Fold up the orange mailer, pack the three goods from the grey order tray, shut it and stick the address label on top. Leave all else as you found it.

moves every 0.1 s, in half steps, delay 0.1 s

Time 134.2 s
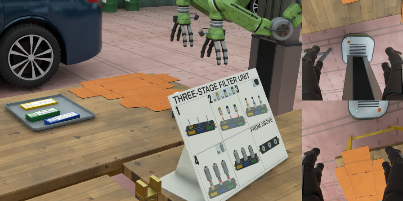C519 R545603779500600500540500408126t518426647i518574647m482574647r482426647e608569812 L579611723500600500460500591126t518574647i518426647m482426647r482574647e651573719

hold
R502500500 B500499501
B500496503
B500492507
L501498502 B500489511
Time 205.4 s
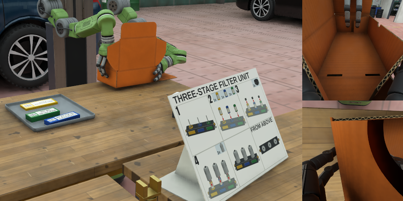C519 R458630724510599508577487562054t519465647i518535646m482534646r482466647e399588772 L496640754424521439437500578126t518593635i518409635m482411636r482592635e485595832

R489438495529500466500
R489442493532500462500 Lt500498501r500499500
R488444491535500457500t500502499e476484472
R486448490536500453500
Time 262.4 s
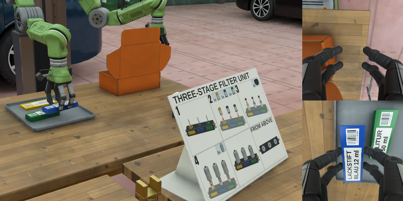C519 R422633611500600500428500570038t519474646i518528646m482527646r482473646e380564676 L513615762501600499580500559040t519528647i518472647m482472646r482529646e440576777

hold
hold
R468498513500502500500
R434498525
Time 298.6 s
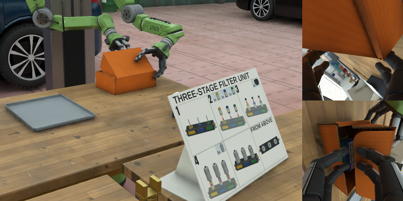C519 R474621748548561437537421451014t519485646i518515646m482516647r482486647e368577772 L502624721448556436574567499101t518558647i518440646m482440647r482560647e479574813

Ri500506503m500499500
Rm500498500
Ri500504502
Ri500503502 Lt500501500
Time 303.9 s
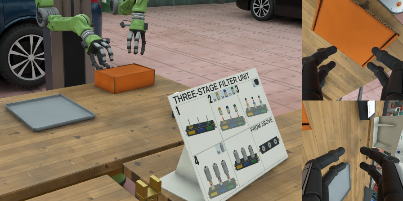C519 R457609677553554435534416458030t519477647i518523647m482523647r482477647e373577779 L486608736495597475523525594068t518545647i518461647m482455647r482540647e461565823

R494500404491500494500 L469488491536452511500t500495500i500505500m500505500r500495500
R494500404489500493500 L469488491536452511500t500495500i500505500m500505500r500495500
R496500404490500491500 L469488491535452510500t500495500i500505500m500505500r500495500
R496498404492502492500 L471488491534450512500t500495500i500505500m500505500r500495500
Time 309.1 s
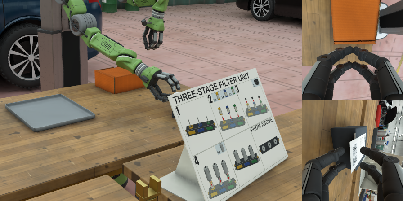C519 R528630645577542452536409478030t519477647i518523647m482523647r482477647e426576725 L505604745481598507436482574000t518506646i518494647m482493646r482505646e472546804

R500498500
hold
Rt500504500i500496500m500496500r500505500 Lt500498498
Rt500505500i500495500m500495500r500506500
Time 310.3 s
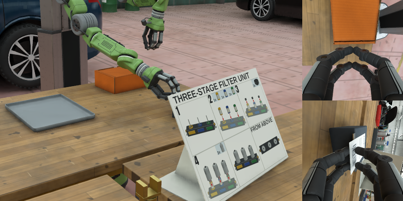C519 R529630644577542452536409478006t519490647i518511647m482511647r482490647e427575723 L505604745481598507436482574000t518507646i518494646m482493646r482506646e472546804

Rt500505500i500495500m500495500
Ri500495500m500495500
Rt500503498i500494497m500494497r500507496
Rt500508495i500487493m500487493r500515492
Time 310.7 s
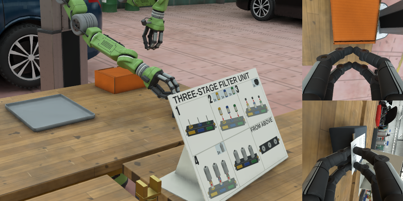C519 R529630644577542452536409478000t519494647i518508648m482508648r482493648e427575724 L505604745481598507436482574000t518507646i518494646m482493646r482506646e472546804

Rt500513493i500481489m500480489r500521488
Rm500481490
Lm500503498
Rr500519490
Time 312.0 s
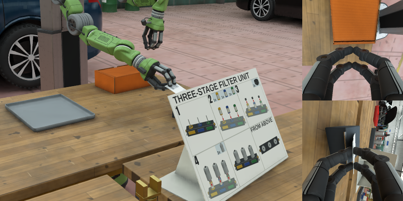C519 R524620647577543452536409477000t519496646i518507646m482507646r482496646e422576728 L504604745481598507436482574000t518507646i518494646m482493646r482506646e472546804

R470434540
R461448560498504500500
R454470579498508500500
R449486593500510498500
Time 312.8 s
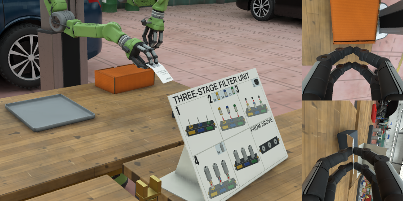C519 R505607677572543445534410474000t519496646i518507646m482507646r482496646e397577751 L505604745481598507436482574000t518507646i518494646m482493646r482506646e472546804

R447500598500508498500
R445500600500510500500
R445500600500510500500
R447502600500510500500
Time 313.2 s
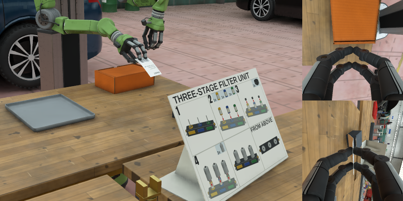C519 R493607697567543440532410472000t519496646i518507646m482507646r482496646e379575758 L505604745481598507436482574000t518507646i518494646m482493646r482506646e472546804

R447502598499508498500
R447500598499508498500
R445500598500510500500
R445502598500510500500
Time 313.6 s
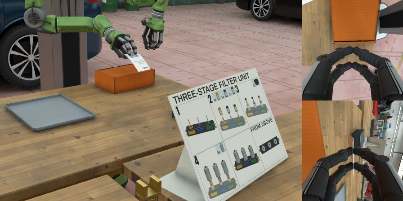C519 R481607717564542435529409470000t519496646i518507646m482507646r482496646e366573748 L505604745481598507436482574000t518507646i518494646m482493646r482506646e472546804

R451502593500510500500 Li500503499
R469500560
hold
Rm500481490r500517491 Li500503498
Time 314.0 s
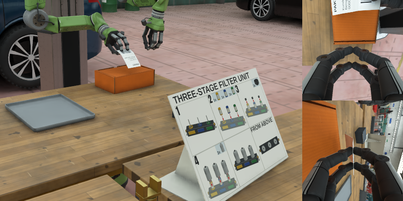C519 R472607732560542432527409468000t519496646i518507646m482507646r482496646e370572733 L505604745481598507436482574000t518507646i518494646m482493646r482506646e472546804

R499502504
hold
Li500503499
R499502504
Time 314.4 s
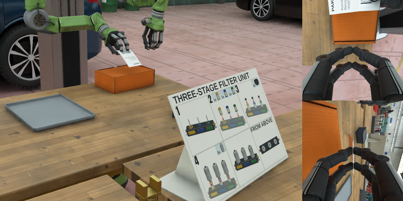C519 R472607732560542432528409468000t519496646i518507646m482507646r482496646e371573733 L505604745481598507436482574000t518507645i518494646m482493646r482506646e472546804

hold
hold
hold
R494516509501502502500 L478504470
R490532514505502505500 L459512439
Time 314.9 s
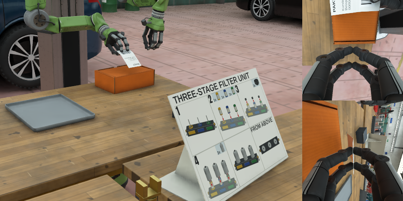C519 R472607732560542432528409468000t519496646i518507646m482507646r482496646e371573733 L505604745481598507436482574000t518507645i518494646m482493646r482506646e472546804

R488536514509502506500 L451516429
R487534513510500509500 L450520434
R488532516514500512500 L446528442
R488530516514500512500 L444534449
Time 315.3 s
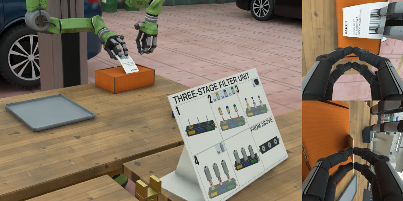C519 R470615735557548434532413463000t519496646i518507646m482507646r482496646e373573732 L496608731481598508436482574000t518507645i518494646m482493646r482506646e472546795

R488528516514500512500 L442542459
R490524514512500509500 L445546470
R494514509507500506500 L464530485
R497504505 L487510495
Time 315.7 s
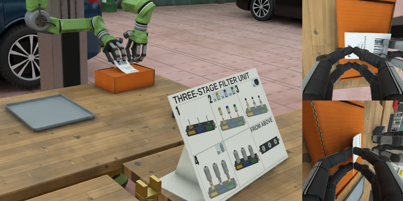C519 R468621738553559439538419455000t519496646i518507646m482507646r482496646e372573733 L484617722481598508436482574000t518507645i518494646m482493646r482506646e469548789

hold
hold
L499498504
hold
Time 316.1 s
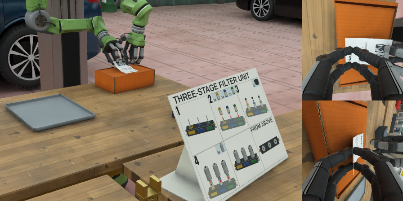C519 R467622738552560439539420454000t519496646i518507646m482507646r482496646e372573733 L482618721481598507436482574000t518507645i518494646m482493646r482506646e468549789

R500498502 Lm500504499
hold
hold
R500498502t500519488i500470481m500469480r500528482 L497518503502502490500i500504499
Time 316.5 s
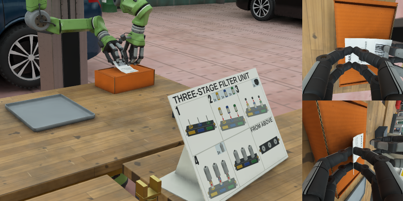C519 R467622738552560439539420454000t519496646i518507646m482507646r482496646e372573733 L482618721481598507436482574000t518507645i518494646m482493646r482506646e468549789

Rt500529479i500458466m500457465r500541467 L495538505506504483500
Rt500530478i500457464m500456463r500542465 L497538505
Rr500542464 L497528503
Ri500457464m500457463e500498500 L499520504e500518502
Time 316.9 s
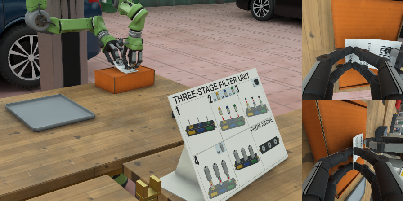C519 R467622738552560439539420454000t519497645i518506645m482506646r482496646e372573733 L482624721488599510436485575000t518507645i518494646m482493646r482506646e466552788

L499514504
Rr500542465 L499510504m500502499
Li500502499
L499498506
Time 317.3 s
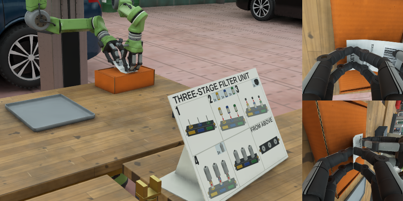C519 R467622738552560439539420454000t519497645i518506645m482506646r482497646e372573733 L482626721489599510436485575000t518508646i518495646m482495645r482507646e466554788

L498490508r500496498
L490486516
L480486524
L483500520
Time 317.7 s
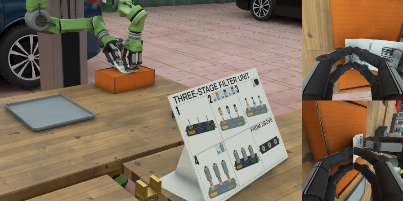C519 R467622738552560439539420454000t519497645i518506645m482506646r482497646e372573733 L481625722489599510436485575000t518507645i518494646m482493645r482506646e466553789

L493512511
L499516504t500502501i500497501m500499501r500501501
Rt499522485i500465475m500465474r500534476 L502516500
R502498500t500508496i500486494m500486494r500513494
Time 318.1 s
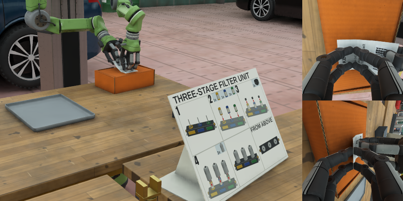C519 R467622738552560439539420454000t519497645i518506645m482506646r482497645e372573733 L479626725489599510436485575000t518507646i518494646m482494645r482507646e464555792

R502496499t500499500i500501500m500500501r500499500 L499510504i500497502
R503496497t500499500m500501500 L499510504500500500500t500499500
R505496497t500499500i500502500m500502500r500499500 Li500498502m500498502r500498500
R505494497t500498499i500502499m500502499r500498499 Lt500490494i500513493m500512493r500484491
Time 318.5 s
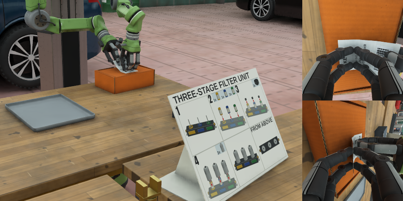C519 R468621738552560439539420454000t519495645i518508646m482507647r482495646e372573733 L479626724489599510436485575000t518509647i518495645m482495645r482508646e465555791

R502494499t500494500i500506500m500505499r500493500 Lt500477485i500530479m500529480r500467477
R502496499t500489501i500509500m500509500r500487500 Lt500468476i500541463m500540465r500456462
R502496500t500487502i500507501m500507501r500486501 Lt500470478i500540465m500539467r500457465
Rt500489501r500488500 Lt500470479i500539466m500538468r500458466
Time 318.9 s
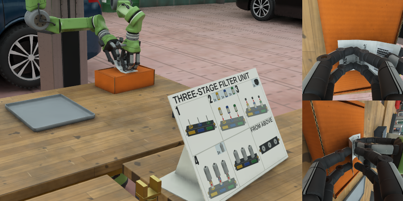C519 R468620737552560439539420454008t519489645i518513646m482512646r482489646e372573734 L479627724489599510436485575000t518506644i518497644m482497643r482506644e464555791

Rt500492501r500493500 Li500539467m500538469
Rt500497500i500499500m500499500r500498500 Lt500473482i500537470m500535472r500461470
Rt500508498i500491497m500492497r500512497 Lt500479487i500530479m500528480r500468478
Rt500518494i500479491m500479490r500526491 Lt500486491i500522486m500520487r500476485
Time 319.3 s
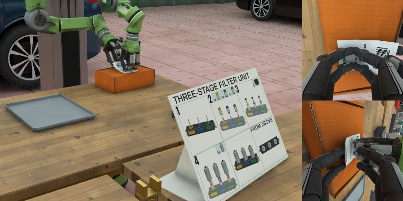C519 R468620737552560439539420454022t519478646i518516646m482516647r482477646e372573734 L479627724489599510436485575000t518506644i518497644m482497643r482506644e464555791

Rt500527488i500468482m500468481r500536482 Lt500492495i500513493m500511494r500485492
R502500500t500518491i500476486m500475485r500527486 Lt500499499i500503499m500502499r500495498
Rt500507497i500490495m500488495r500513494 Lt500503500i500496501m500496501r500501500
Rt500500501i500498500m500497500r500503500 Lm500496501
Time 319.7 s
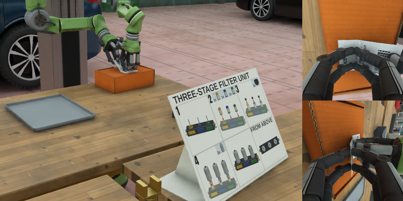C519 R469620737552560439539420454000t519492642i518503641m482503641r482492642e372573734 L479627724489599510436485575000t518508644i518497644m482496643r482507644e464555791

Rt500496502i500504502m500504502r500497502 Lt500495498i500505498m500505498r500492497
Rt500494502i500506502m500505502r500494502 Lt500481490i500523485m500523486r500473484
Rt500494502i500507502m500507502r500493502 Lt500470481i500537470m500537471r500460469
Ri500507503m500506503 Lt500470480i500538468m500538469r500459467
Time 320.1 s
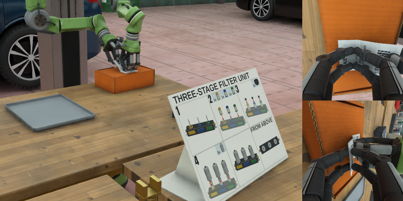C519 R468620737552560439539420454001t519489644i518506642m482505643r482490644e372573734 L479627724489599510436485575000t518508644i518497643m482496643r482507644e464555791

Lm500537470
Ri500504502m500503502 Li500538469m500537471r500459468
Lt500471480i500539468r500458468
Rt500499500i500502500m500502500r500498500 Lm500537471
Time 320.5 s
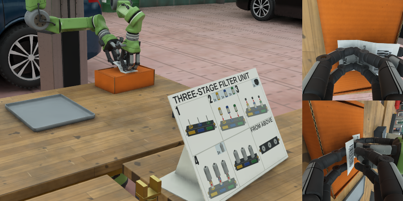C519 R468620737552560439539420454012t519485645i518512645m482511645r482485645e372573734 L479627725489599510436485575000t518506643i518497643m482498642r482506643e464555791

Ri500502500m500502500 Lt500473482i500536472m500534474r500461471
Rt500498500m500502500 Lt500479487i500529480m500527481r500468479
Rt499500500i500499500m500499500r500501500 Lt500486492i500521487m500519488r500476486
Rt500501500i500498499m500498499r500502500 Lt500493496i500512494m500511495r500485493
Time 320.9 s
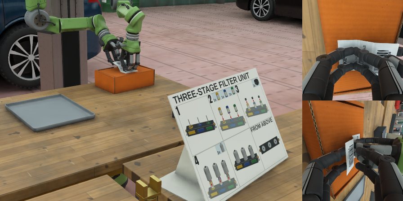C519 R468620737552560439539420454015t519484645i518514646m482513646r482483646e372573734 L479627724489599510436485575000t518506643i518497643m482497642r482506644e464555791

Rt500503499i500496498m500496498r500504499 Lt500500499i500503499m500501499r500495498
Ri500496499 Lt500504501i500496502m500495502r500502501
Rt500502500i500498500m500498500r500502500
Ri500500501m500500501r500500501 Lt500495498i500505498m500505498r500493497
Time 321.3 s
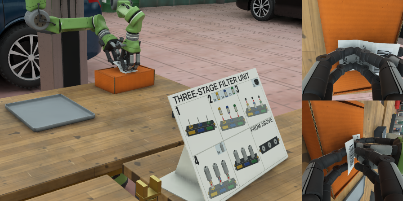C519 R468620737552560439539420454010t519485645i518511644m482510644r482486645e372573734 L479627724489599510436485575000t518509644i518496643m482495643r482507644e464555791

R500500502 Lt500481490i500523485m500523486r500474484
Ri500499500m500499500r500501500 L499510504t500470481i500537470m500537471r500460469
R497500503t500501500 Lt500470480i500538468m500538469r500459467
R497500505i500499500m500499500 Li500538469m500537471r500459469
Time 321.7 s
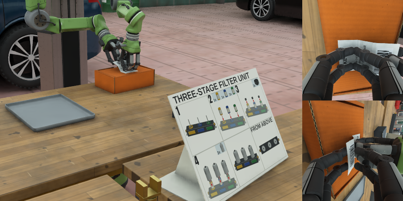C519 R468620737552560439539420454009t519486645i518511645m482510645r482486645e372573734 L479627724489599510436485575000t518507643i518497643m482497642r482506643e464555791

R497500505i500501500r500499500 L500508502m500537471
R496500507t500500501i500501501m500501501 Lt500471480i500539469
R494498509r500499501
R491498512i500501501 Lm500537471r500458468
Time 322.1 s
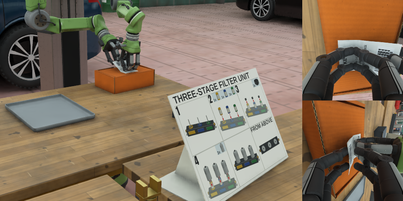C519 R468620738552560439539420455009t519486646i518511645m482510645r482485646e372573733 L479627724489599510436485575000t518506643i518497643m482498642r482506643e464555791

R488498514 Lt500470480
R488496514t500502499i500499500r500502499 Li500540468m500538471r500457468
R488496516
R488496518t500503499
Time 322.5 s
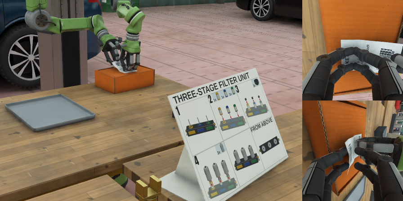C519 R466621739552560439539420455011t519485647i518512646m482510646r482485647e373573732 L479627724489599510436485575000t518506644i518497643m482498642r482507643e464555791

R488496516t500502499r500502499
Lr500456467
Rm500499500 Lm500537469
hold
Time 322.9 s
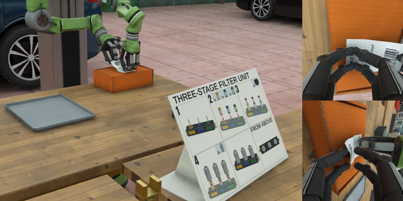C519 R465620741552560439539420455009t518486647i518511646m482510646r482486647e374573730 L479627724489599510436485575000t518506644i518497643m482499643r482507644e464555791

hold
R497502505
R494504507t500498500i500505501m500506501r500499500 Lt500472482i500537471m500534473r500459470
R494506509t500496500i500506501m500507501r500497500 Lt500478487i500530479m500527481r500466478
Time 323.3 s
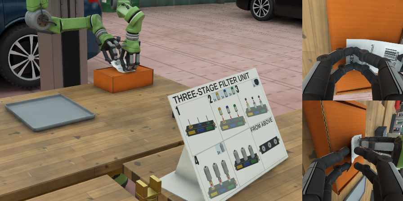C519 R464620742552560439539420454008t518487646i518511646m482510646r482486647e374573730 L479627724489599510436485575000t518506644i518497643m482498643r482507644e464555791

R494506509 Lt500485491i500522486m500519487r500474485
R494504507r500498499 Lt500491495i500513493m500511494r500483492
Lt500498499i500503499m500501499r500493498
Rm500501500 Lt500502500i500497501m500496501r500500501
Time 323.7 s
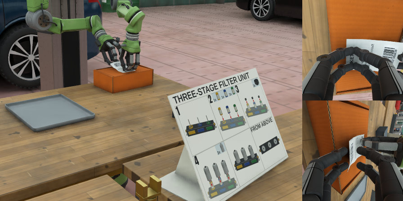C519 R463622743552560439539420455017t518483646i518516647m482516647r482483647e375573729 L479627724489599510436485575000t518507644i518497644m482497643r482507644e464555791

Lt500502500i500496501m500496501
Lr500501501
hold
Lt500486493i500516491m500515491r500482490
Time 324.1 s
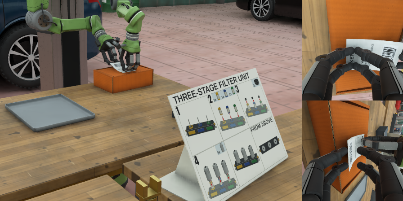C519 R463622743552560439539420454018t518483646i518517647m482517647r482483647e375573729 L479627724489599510436485575000t518510645i518496643m482494643r482507644e464555791

Lt500475483i500531476m500530477r500468475
Lt500472480i500536470m500535471r500463469
Lt500477485i500531477m500530479r500467477
R499500504 Lt500472481i500536470m500535472r500462470
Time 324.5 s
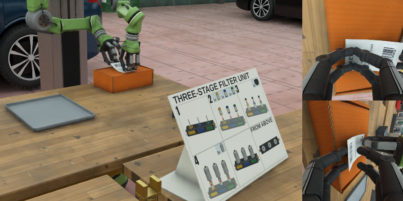C519 R463622743552560439539420454018t518483646i518517647m482517647r482483647e375573729 L479627724489599510436485575000t518507643i518497642m482496640r482506642e464555791

R497500505 Li500537471m500536473
R494502509 Lt500471481r500461470
R493502511 Li500538470m500537473
R496500509 Lr500460470
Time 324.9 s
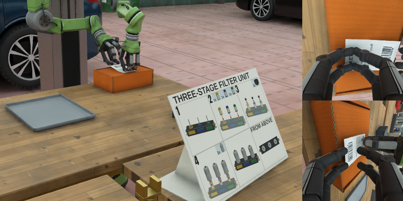C519 R462622744552560439539420454018t518483646i518517647m482517647r482483647e376573729 L479627724489599510436485575000t518506643i518497642m482497641r482506642e464555791

Lm500538472
Lt500470481r500459470
R500500500 Li500539469
Rt500499500i500501500m500501500 Lr500458469
R494496507t500494500i500506500m500506500r500494500 L499500506t500470480m500538470r500457468
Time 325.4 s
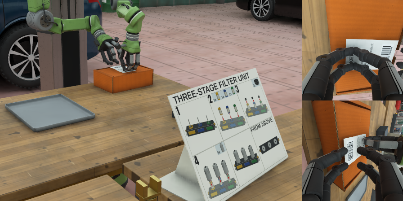C519 R462622745552560439539420454018t518483646i518517647m482517647r482483647e377573728 L479627724489599510436485575000t518506644i518497643m482497642r482506643e464555791

R488490516t500497500i500503500m500503500r500498500 L497486505500502500500i500540468
R471478509503500503500t500495500i500506500m500505500r500495500 L488482514m500539469r500458467
R449464492509500506500t500493500i500508500m500508500r500493500e482478455 L477484525r500458466
R432454482510500509500m500507500r500493500e473476440 L477502527e491502520
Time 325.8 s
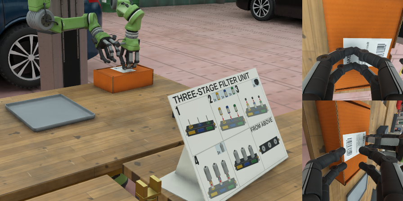C519 R457619746551562441540422453028t518478646i518521647m482521647r482479647e377572726 L478625726489599510436485576000t518506644i518497643m482497643r482505645e464554793

R428452476510500511500 L486516515e495510511
R430454475512502511500 L497520505
R432454475512502511500 L502512500
R451466482508502508500 L501500502t500475485i500533476m500532477r500464474
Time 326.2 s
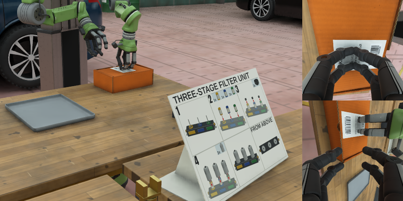C519 R442609741547571447546429446040t518472646i518528647m482528647r482473647e373563711 L475627728490599510436486576000t518506644i518497643m482497643r482506645e462556796

R480484491 L499488506t500482490i500526484m500525485r500472482
L490482514t500488494i500517491m500516491r500481489
L481484528t500495497i500508496m500507496r500490495
L478500530t500502500i500497501m500497501r500501500
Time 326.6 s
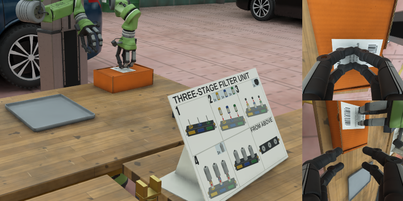C519 R437606739545573449547432444040t518472646i518528647m482528647r482472647e374560703 L474625730489599510436485576000t518507645i518497644m482496644r482506645e461556798

L488516516t500502500
L497520503
L500514500
L500500502t500486492i500519489m500518489r500480488
